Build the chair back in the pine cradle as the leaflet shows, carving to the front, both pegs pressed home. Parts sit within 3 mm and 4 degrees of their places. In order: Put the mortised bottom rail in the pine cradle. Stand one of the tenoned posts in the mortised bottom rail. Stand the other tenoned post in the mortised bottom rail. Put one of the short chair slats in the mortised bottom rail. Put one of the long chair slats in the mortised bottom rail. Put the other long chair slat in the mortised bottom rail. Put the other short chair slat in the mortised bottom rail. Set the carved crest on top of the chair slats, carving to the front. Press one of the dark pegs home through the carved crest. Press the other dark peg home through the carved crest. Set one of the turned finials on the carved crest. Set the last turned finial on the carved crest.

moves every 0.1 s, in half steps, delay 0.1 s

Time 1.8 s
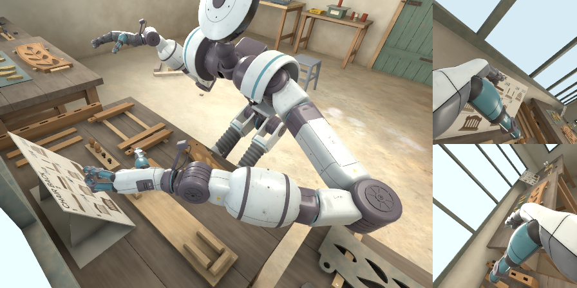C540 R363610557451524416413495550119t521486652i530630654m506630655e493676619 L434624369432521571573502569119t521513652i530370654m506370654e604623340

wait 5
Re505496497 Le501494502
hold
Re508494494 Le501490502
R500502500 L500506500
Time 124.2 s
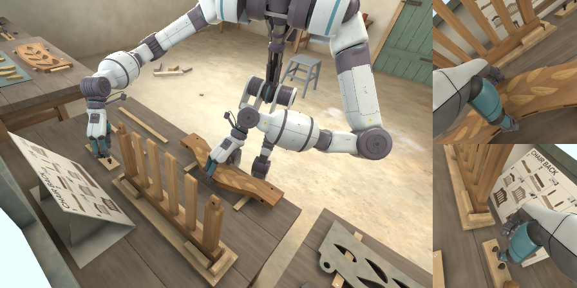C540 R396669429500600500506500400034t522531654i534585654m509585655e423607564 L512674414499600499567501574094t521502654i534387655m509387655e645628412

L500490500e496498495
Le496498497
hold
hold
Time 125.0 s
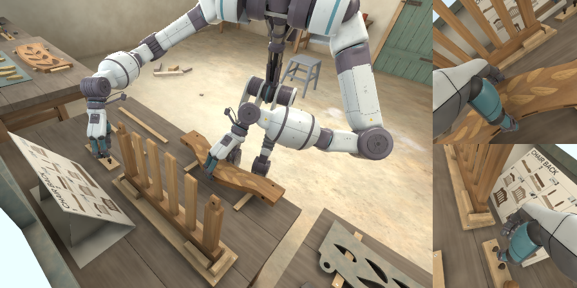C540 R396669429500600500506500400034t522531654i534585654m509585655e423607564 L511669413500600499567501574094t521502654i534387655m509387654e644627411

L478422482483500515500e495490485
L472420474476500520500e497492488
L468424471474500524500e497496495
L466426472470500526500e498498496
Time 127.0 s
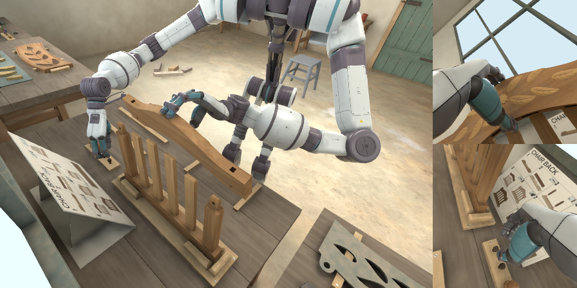C540 R396669429500600500506500400034t522531654i534585654m509585655e423607564 L476593380436526427517597519094t522503654i534389655m509389654e630627406

L470434470474500524500e459492484
L472472469480500519500e463496489
L472506469486500513500e471498494
L478526477e480502501
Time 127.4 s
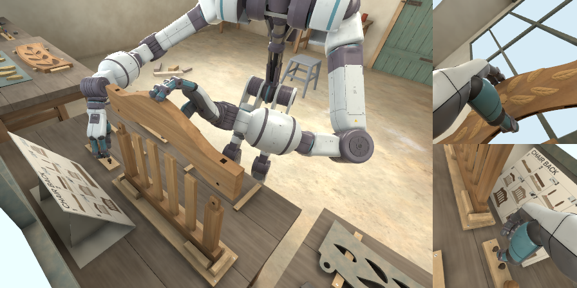C540 R396669429500600500506500400034t522531654i534585654m509585655e423607564 L470582374434504425503600503094t522503654i534389655m509389654e622625403

L489520486e489502501
L497510495e496502500
hold
hold
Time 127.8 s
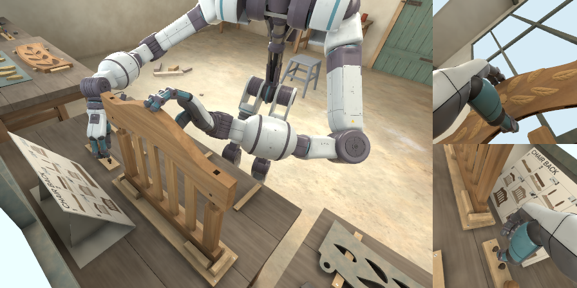C540 R396669429500600500506500400034t522531654i534585654m509585655e423607564 L467587371434502425501600501094t522504653i534389655m509389654e619626403

L501496502498500501500
L501498502
hold
hold
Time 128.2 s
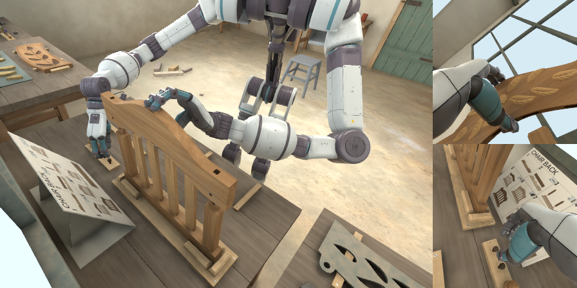C540 R396669429500600500506500400034t522531654i534585654m509585655e423607564 L467587371434501425501600501094t522504653i534389655m509389654e619626403

hold
hold
L501496502
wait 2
L505500506499500503500
L510504511
L507510510498500501500
L504510505498500501500
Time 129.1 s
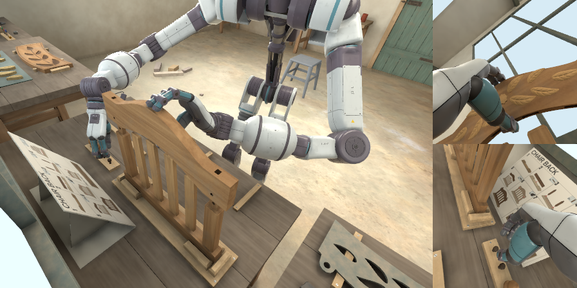C540 R396669429500600500506500400034t522531654i534585654m509585655e423607564 L468587372434500425500600501094t522504653i534389655m509389654e620626404

L501512502
L500512500
L500512500
L501512502
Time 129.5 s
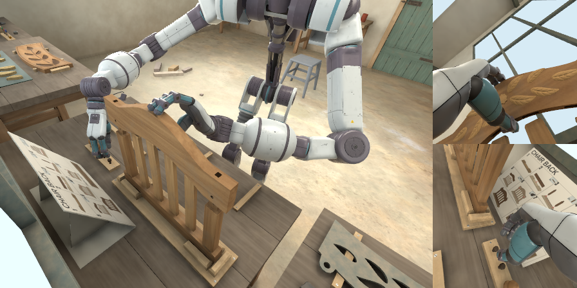C540 R396669429500600500506500400034t522531654i534585654m509585655e423607564 L468590372434500425500600500094t522504653i534389655m509389654e620627405

L501510502
L501508502
L500506500
L501504502
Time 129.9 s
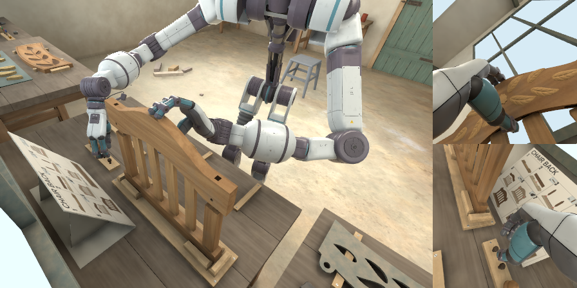C540 R396669429500600500506500400034t522531654i534585654m509585655e423607564 L468593373434500425500600500094t522504653i534389655m509389654e620628405

hold
hold
hold
L500502500e500496496
L500508500e499496498
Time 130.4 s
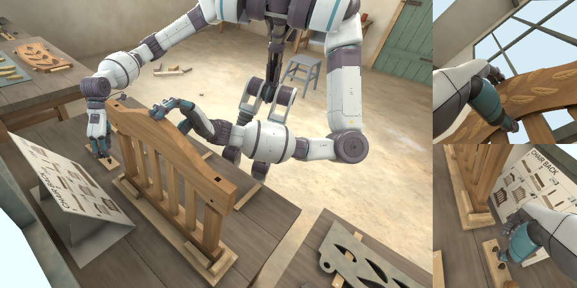C540 R396669429500600500506500400034t522531654i534585654m509585655e423607564 L468594373434500425500600500094t522504653i534389655m509389654e620628406

L500514500
L501516502
L503516501
L503510501
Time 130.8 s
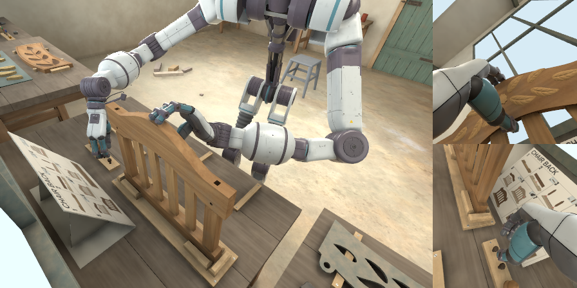C540 R396669429500600500506500400034t522531654i534585654m509585655e423607564 L468597372434500425500600500094t522504653i534389655m509389654e620628406

hold
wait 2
L500500500
R500508500
R501522502
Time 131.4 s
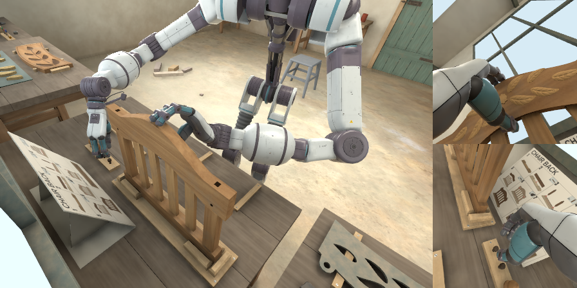C540 R396669429500600500506500400034t522531654i534585654m509585655e423607564 L468598373434500425500600500094t522503654i534389655m509389654e621628406

R502534504 Lt503457499i498519500m499519498
R502540504
R501540502
R499538503
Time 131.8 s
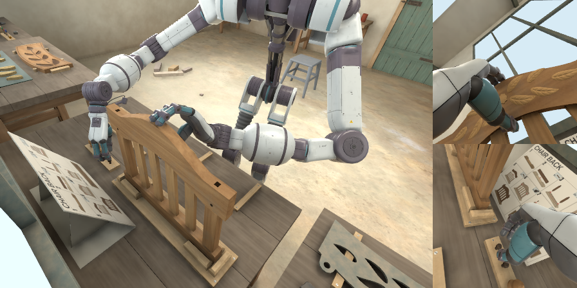C540 R397675430500600500506500400034t522531654i534585654m509585655e425609564 L468598373434500425500600500094t522503654i534388655m509388655e621628406

R498530501
R501526502
R502518499
hold
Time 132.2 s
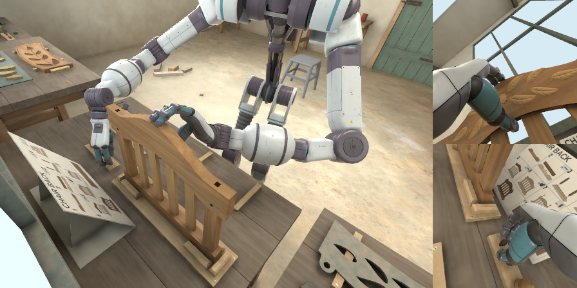C540 R396682430500600500506500400034t522531654i534585654m509585655e427612563 L468598372434500425500600500094t522503654i534388655m509388655e621628406

hold
hold
Rt500504500i500497500m500496500
Rt500505500i500496500m500494500
Rt500505500i500496500
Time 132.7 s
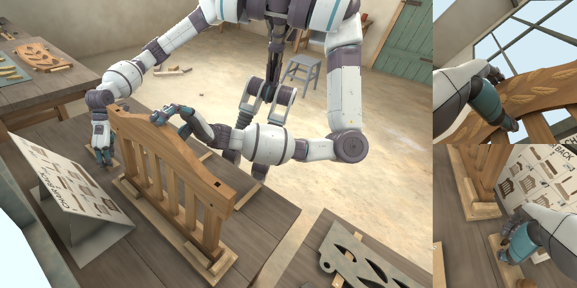C540 R397683430500600500506500400033t522531654i534585654m509585655e427612563 L468598372434500425500600500094t522503654i534388655m509388655e621628406

Rt500505500i500496500m500494500
Rt500505500i500496500m500494500
Rt500505500i500495500m500494500
Rt500505500i500495500m500494500
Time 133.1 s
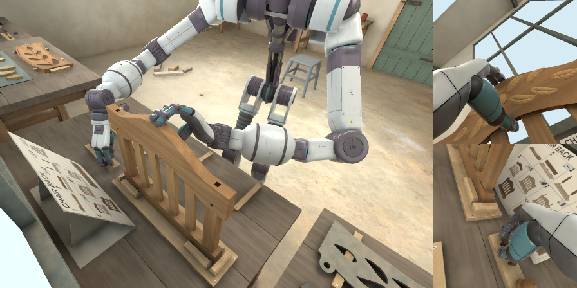C540 R397683430500600500506500400020t522538654i534579654m509577655e427612563 L468598372434500425500600500094t522503654i534388655m509388655e621628406

Rt499505500i500495500m500494500
Rt499505500i500495500m500494500
Rt500505500i500495500m500494500
Rt500502499i500499500m500498499
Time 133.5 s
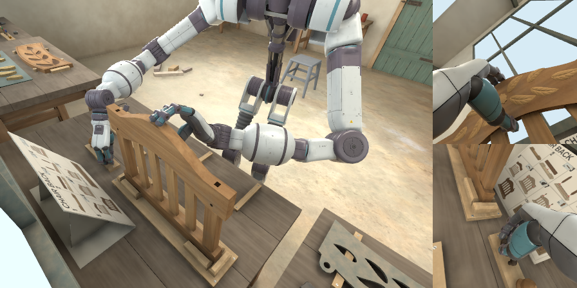C540 R397683430500600500506500400009t521543654i534574655m509570655e427612563 L468598372434500425500600500094t522503654i534388655m509388655e621628406

Rt501505498i499499499m499498498
Rt501509497i499498499m499497498
Rt501510497i499496498m499496498
R500494500t500507498i499496499m500497499
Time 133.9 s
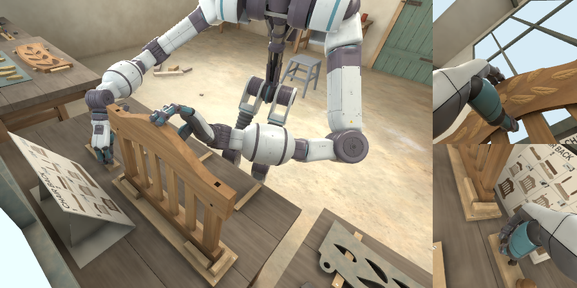C540 R397683430500600500506500400006t522544653i534573655m509568654e427612563 L468598372434500425500600500094t522503654i534388655m509388655e621628406

R500486500t500504499 Lt502459499i498520500
R500476500m500499500
R500472500
R500466500
